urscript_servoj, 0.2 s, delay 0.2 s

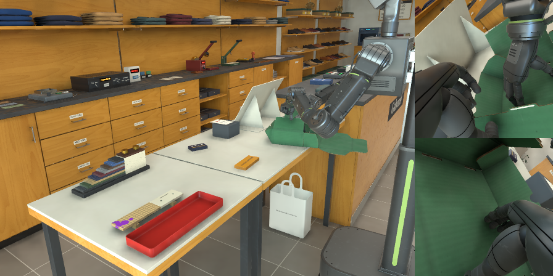R joints 47 42 -85 102 36 -37 25, 452 -69 813, 3 2 -100, 65 76 4, 81, tips 13 -10 103, 18 90 104, 4 88 106, -11 90 102, -24 88 86. L joints 24 29 -42 114 40 -60 -1, 464 23 926, 13 -16 -98, -60 77 -21, 29, tips 13 -11 91, 13 -68 91, 6 -37 63, -8 -34 55, -18 -33 50. Torso joints 791. Base. Camera -145 1663 1372, 54 -78 -31, -83 -56 -3
servoj([0.8209, 0.7251, -1.4883, 1.7783, 0.6308, -0.6450, 0.4374]) # right
rq_move(0) # right
set_thumb([0.013, -0.010, 0.103]) # right
set_index([0.018, 0.090, 0.104]) # right
set_middle([0.004, 0.088, 0.106]) # right
set_ring([-0.011, 0.090, 0.102]) # right
set_little([-0.024, 0.088, 0.086]) # right
servoj([0.4136, 0.5089, -0.7399, 1.9912, 0.6968, -1.0421, -0.0151]) # left
rq_move(163) # left
set_thumb([0.013, -0.011, 0.091]) # left
set_index([0.013, -0.068, 0.091]) # left
set_middle([0.006, -0.037, 0.063]) # left
set_ring([-0.008, -0.034, 0.055]) # left
set_little([-0.018, -0.033, 0.050]) # left
set_torso([0.791])
set_base([0.000, 0.000, 0.0000])

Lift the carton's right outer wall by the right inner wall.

servoj([0.8057, 0.7160, -1.4933, 1.7456, 0.6255, -0.6255, 0.4367]) # right
set_thumb([0.017, -0.005, 0.104]) # right
set_index([0.018, 0.089, 0.104]) # right
set_middle([0.001, 0.089, 0.107]) # right
set_little([-0.023, 0.088, 0.086]) # right
servoj([0.4841, 0.5166, -0.6780, 2.0930, 0.7589, -1.1893, 0.0378]) # left
rq_move(164) # left
set_thumb([0.013, -0.011, 0.090]) # left
set_torso([0.789])
set_base([0.000, 0.000, -0.0004])
